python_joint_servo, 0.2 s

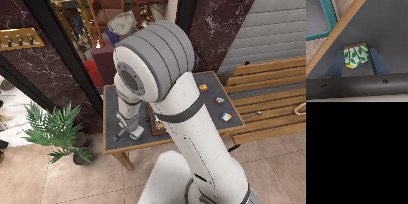R joints -73 36 128 1 16 -100, 178 388 22, 0 0 -100, 13 99 0, 48. Torso joints 501. Base. Head 26 57. Camera -13 181 739, 49 24 -84, 44 -90 0
arm.servo_j([-1.273, 0.633, 2.230, 0.012, 0.274, -1.754])
arm.gripper.move(0.048)
torso.move(0.501)
base.move(0.000, 0.000, 0.000)
head.move(0.460, 0.988)

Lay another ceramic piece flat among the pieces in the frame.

arm.servo_j([-1.273, 0.616, 2.233, 0.011, 0.289, -1.753])
arm.gripper.move(0.044)
head.move(0.457, 0.988)
